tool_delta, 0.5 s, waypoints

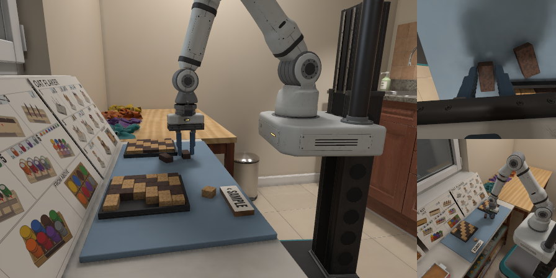R -71 243 844, 0 100 0, -97 0 -26, 29. Camera 278, 0 23 97, 100 -1 0

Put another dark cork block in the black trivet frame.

R500500481500500501471
